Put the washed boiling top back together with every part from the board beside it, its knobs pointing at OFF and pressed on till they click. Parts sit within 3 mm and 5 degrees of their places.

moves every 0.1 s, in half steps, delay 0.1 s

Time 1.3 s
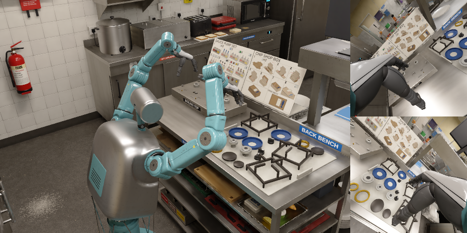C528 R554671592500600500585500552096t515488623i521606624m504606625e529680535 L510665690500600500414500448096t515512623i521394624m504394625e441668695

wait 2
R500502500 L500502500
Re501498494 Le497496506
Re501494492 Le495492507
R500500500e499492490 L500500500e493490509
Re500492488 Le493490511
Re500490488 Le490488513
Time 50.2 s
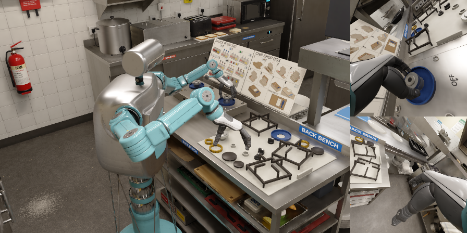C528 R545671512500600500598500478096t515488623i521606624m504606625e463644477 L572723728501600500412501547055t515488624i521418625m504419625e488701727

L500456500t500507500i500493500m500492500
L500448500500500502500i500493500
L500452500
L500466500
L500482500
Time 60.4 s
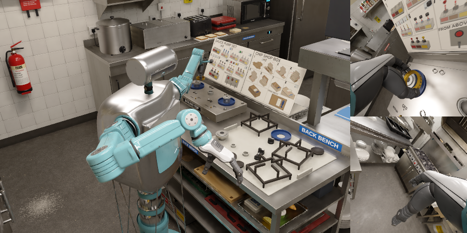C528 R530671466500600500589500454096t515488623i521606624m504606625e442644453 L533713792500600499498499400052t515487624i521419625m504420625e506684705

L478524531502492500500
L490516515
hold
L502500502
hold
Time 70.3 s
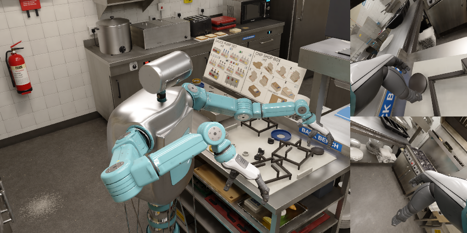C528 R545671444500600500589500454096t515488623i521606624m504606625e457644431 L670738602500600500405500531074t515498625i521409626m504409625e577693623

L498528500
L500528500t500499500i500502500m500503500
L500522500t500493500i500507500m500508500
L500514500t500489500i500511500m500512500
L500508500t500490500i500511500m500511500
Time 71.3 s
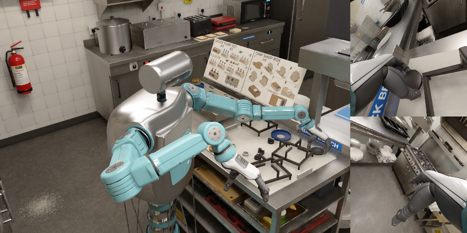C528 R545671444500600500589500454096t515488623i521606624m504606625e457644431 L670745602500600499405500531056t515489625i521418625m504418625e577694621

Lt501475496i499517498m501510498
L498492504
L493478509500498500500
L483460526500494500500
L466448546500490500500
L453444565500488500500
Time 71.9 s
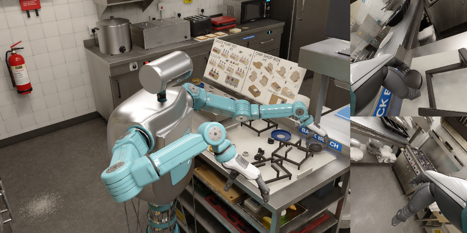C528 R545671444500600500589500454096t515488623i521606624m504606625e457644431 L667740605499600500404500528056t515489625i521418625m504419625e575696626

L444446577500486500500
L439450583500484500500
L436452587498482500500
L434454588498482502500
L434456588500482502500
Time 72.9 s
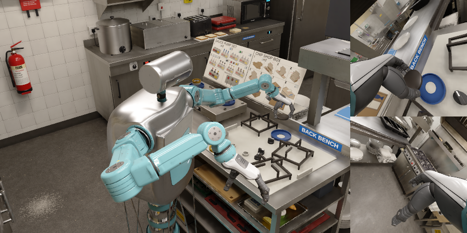C528 R545671444500600500589500454096t515488623i521606624m504606625e457644431 L634717649500600500400500498056t515489625i521418625m504419625e547696667

L434466592500482502500
L436470589500482500500
L441474581500484500500
L451482568500486502500
L463492550502490502500
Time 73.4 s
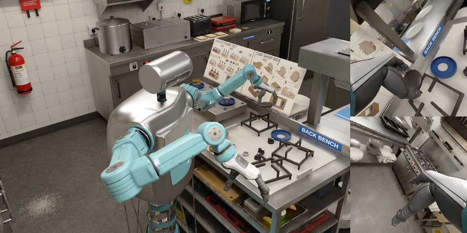C528 R545671444500600500589500454096t515488623i521606624m504606625e457644431 L618709671501600499401500484056t515489625i521418625m504419625e535701671

L478500531
L492502513500498500500
hold
L500500500
hold
B499501500
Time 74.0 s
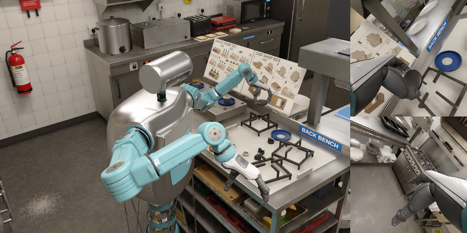C528 R545671444500600500589500454096t515488623i521606624m504606625e457644431 L614709676500600499402500480056t515489625i521418625m504419625e532703671

B492505500
B480512500
B468519499
B458525499
L498498504 B454528499
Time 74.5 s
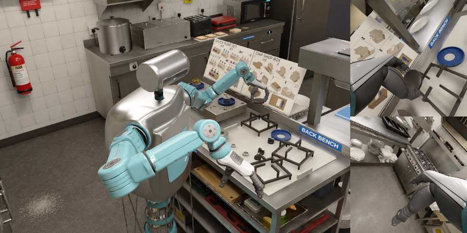C528 R541672452500600500589500454096t515488623i521606624m504606625e452644439 L610709684500600500402500480056t515489625i521418625m504419625e528703679

B455527500
B461524500
B471518500
B485509499
hold
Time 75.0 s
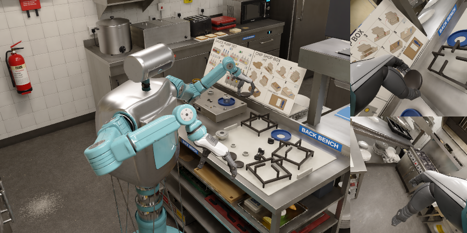C528 R526671475500600500589500454096t515488623i521606624m504606625e438644461 L596709707500600499402500480056t515489625i521418625m504419625e514703701

hold
hold
hold
hold
hold
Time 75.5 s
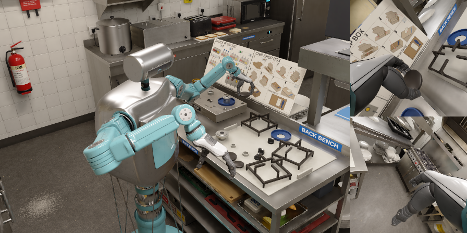C528 R526671475500600500589500454096t515488623i521606624m504606625e438644462 L596709707500600499402500480056t515489625i521418625m504419625e514703702

hold
L493486507500496500500
L485474520500492500500
L471474541500482500500
L456480559500474500500
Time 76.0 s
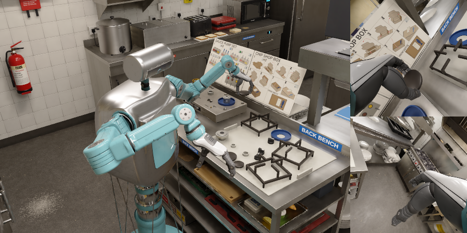C528 R526671475500600500589500454096t515488623i521606624m504606625e438644462 L595707709500600499403500478056t515489625i521418625m504419625e514702702

L444488573502468500500
L439494581502464500500
L437498585502462502500
L437500585502462502500
L439500585502462500500
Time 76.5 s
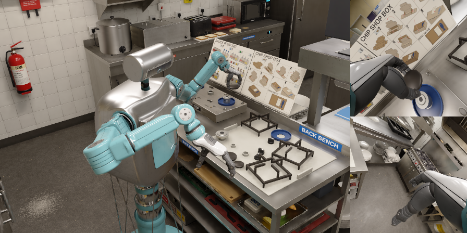C528 R526671475500600500589500454096t515488623i521606624m504606625e438644462 L580704728500600500413500451056t515489625i521418625m504419625e508705703

L439502585500462500500
L437504585500462500500
L437506585502462500500e477496509
L437506585502462502500e477492509
L437506585502462502500e483490510
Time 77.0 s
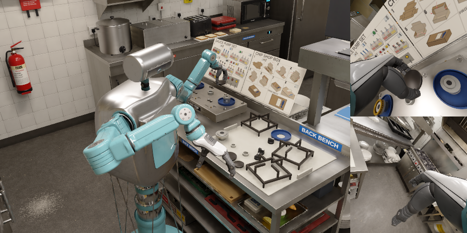C528 R526671475500600500589500454096t515488623i521606624m504606625e438644462 L564706750500600500435500424056t515489625i521418625m504419625e502705704

L439506585502462500500e487488508
L439510585502462500500
L439508585502462500500
L438510587502462500500
L439510585502462500500
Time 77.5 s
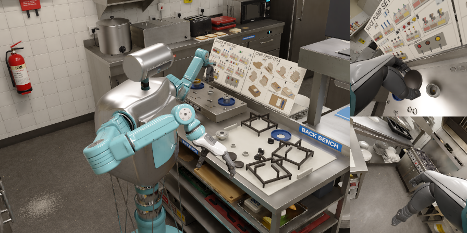C528 R526671475500600500589500454096t515488623i521606624m504606625e438644462 L547708773500600500465500406056t515489625i521418625m504419625e499702706

L439514583502462500500
L444514577502466500500
L451514568502470500500
L465514552502478500500
L478512533502486500500
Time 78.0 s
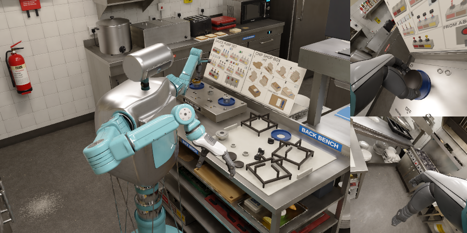C528 R526671475500600500589500454096t515488623i521606624m504606625e438644462 L531712793500600499497499400056t515489625i521418625m504419625e500694710

L490506517
L497500506502498500500
hold
hold
L502504498
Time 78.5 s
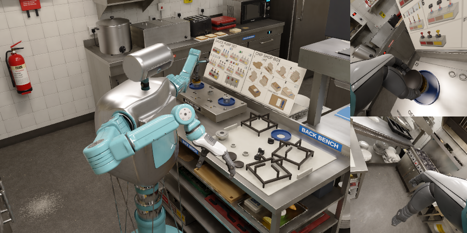C528 R526671475500600500589500454096t515488623i521606624m504606625e438644462 L528714798500600500503500400056t515489625i521418625m504419625e501691711

L502508498
L502514498
L500516500
L500514500
L500510500t501481498i500512499m500507499
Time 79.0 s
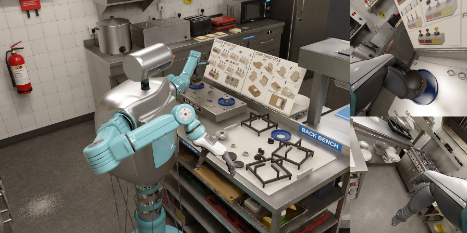C528 R526671475500600500589500454096t515488623i521606624m504606625e438644462 L529718798500600500503500400056t515489625i521418625m504419625e501693711

Lt500494500i500504500m500502500
Lt500501500i500499500m500499500
Lt500501500i500499500m500499500
Lt500501500i500498500m500498500
Lt500502500i500498500m500498500
Lt500505500i500495500m500494500
Li500495500m500494500
L500500500t500503500
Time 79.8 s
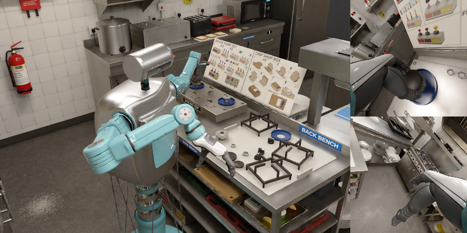C528 R526671475500600500589500454096t515488623i521606624m504606625e438644462 L529719798500600500503500400065t515494625i521414626m504414626e501693710

L500498500
L500484498
L502468496i500501500m500502500
L524460483500504500500t500494500i500506500m500507500
L551462462500508500500t500489500i500511500m500512500
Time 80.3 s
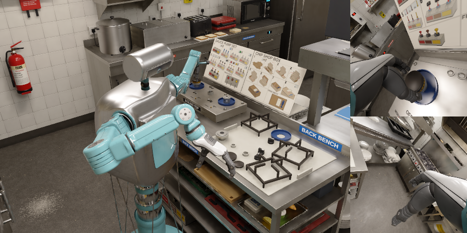C528 R526671475500600500589500454096t515488623i521606624m504606625e438644462 L529716798500600500503500400071t515497625i521410626m504411625e501692711

L574472443500512502500i500511500m500512500e513512494
L585482434500514502500t500490500i500511500m500512500e513516490
L588490429500514500500t500490500i500512500m500513500e517516490
L590494425498516500500t500490500i500513500m500512500
L589498423498516500500t500490500i500506500m500506500
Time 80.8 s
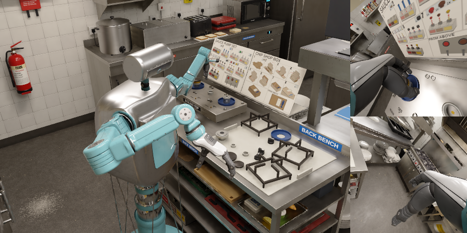C528 R526671475500600500589500454096t515488623i521606624m504606625e438644462 L547709783499600501493501400040t515483625i521427626m504429626e505695709

L587500423498516498500t500496499i500502499
L585502422498516498500t501493498i499507498m500504499
L585504420498516500500t500497500i500503500m500502500
L583504418498514500500t500497501m500501500e525496493
L581504418498516500500t500500501i500498501e523494495
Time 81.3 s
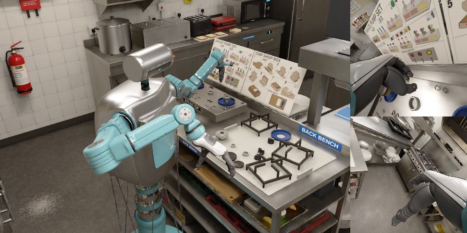C528 R526671475500600500589500454096t515488623i521606624m504606625e438644462 L570709763499600501478501402019t515472624i521438625m504437625e511698706

L577506417498516500500t501492498i500505499m500502499e525494493
L578508415498516498500t500498500i499500500m500499500
L578508413498516498500i500499500m500499500
L576510413498516500500
L572510413500516500500
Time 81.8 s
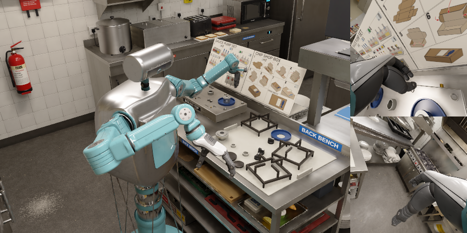C528 R526671475500600500589500454096t515488623i521606624m504606625e438644462 L591711740500600501465500406016t516468624i521438625m504437625e519696704

L570512410500516498500
L570514408498516498500e538476489
L568514408498514500500
L566516408498514500500
L564518408498516498500
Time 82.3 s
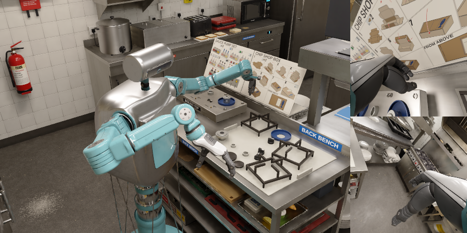C528 R526671475500600500589500454096t515488623i521606624m504606625e438644462 L609714717499600501452501412018t515469625i521437625m504436625e529690701

L565518406498516498500
L563520403498516500500
L561522403498516500500
L557524403500516500500
L555526402500516498500
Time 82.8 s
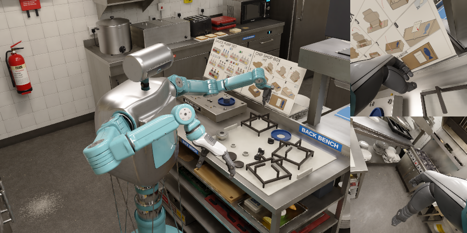C528 R526671475500600500589500454096t515488623i521606624m504606625e438644462 L626719692499600500441500420018t515469625i521437625m504436625e543692687

L553528400500514498500
L551532402500514498500
L549536403500514500500
L544544413500514500500
L536550422498512500500
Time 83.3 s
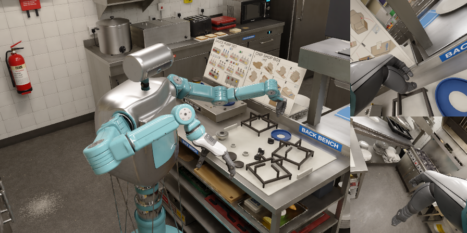C528 R526671475500600500589500454096t515488623i521606624m504606625e438644462 L640727666499600501430500428018t515469625i521437625m504436625e554694667

L525548447498508498500
L514542470500504498500
L506528487
hold
hold
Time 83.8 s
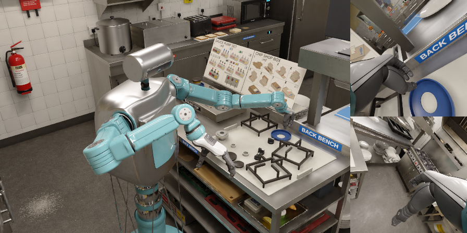C528 R526671475500600500589500454096t515488623i521606624m504606625e438644462 L646738653500600501426500433018t515469625i521437625m504436625e557695656

hold
L499510504498500500500
L499522504
L498526502
L498526500t500496500i500503500m500503500
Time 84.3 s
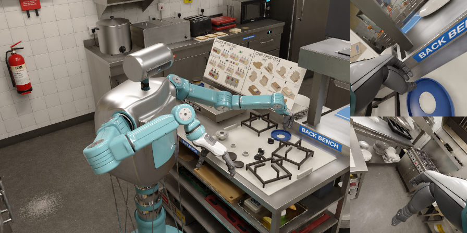C528 R526671475500600500589500454096t515488623i521606624m504606625e438644462 L646741653500600500426500433018t515469625i521437625m504436625e556696656

L500520500t500494500i500505500m500505500
L500514500t500494500i500505500m500505500
Lt500494500i500505500m500505500
L500502500t500495500i500505500m500505500
Lt500494500i500505500m500505500
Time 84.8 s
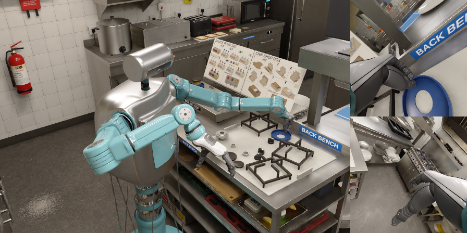C528 R526671475500600500589500454096t515488623i521606624m504606625e438644462 L646745653500600500426500433003t515462625i521444626m504444625e556698655

Li500506500m500505500
Lt500490497i500506498m500503499
Lt503473487i499516492m501507495
Lt506459475i498525485m501512492
Lt506457471i496528483m501514491
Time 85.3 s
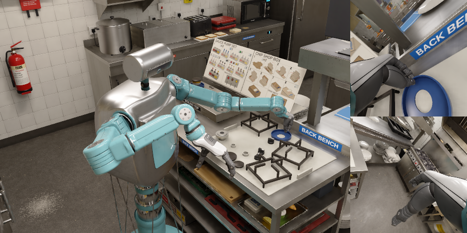C528 R526671475500600500589500454096t515488623i521606624m504606625e438644462 L646745653500600500426500433000t516458624i523446625m504446625e556698655

Li496529483m501516492
Lt506459473
Lm500516491
L500490500
L500470500
L500444500
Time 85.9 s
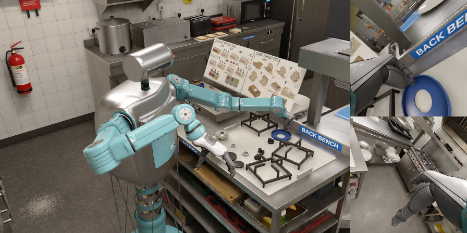C528 R526671475500600500589500454096t515488623i521606624m504606625e438644462 L646744653500600500426500433000t516457624i521446625m506446625e556698655

L500422500
L495410507
L488404519
L473412539500496500500e496478548
L456428559498494500500
